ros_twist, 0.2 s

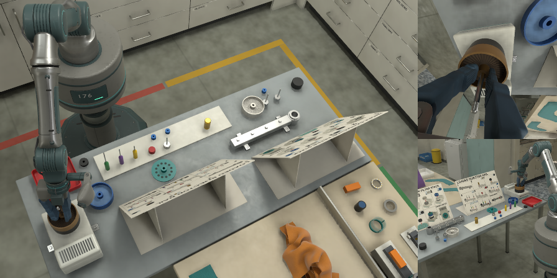R 728 -140 115, 34 -7 -94, 21 98 0, 19. Base. Camera 1268 51 1444, -46 22 -86, 28 96 9

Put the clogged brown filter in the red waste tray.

twist: {linear: {x: 0.003, y: 0.002, z: 0.106}, angular: {x: 0.00, y: 0.00, z: 0.00}}
gripper: {position: 0.000}
cmd_vel: {linear: {x: 0.000, y: 0.000}, angular: {z: 0.00}}
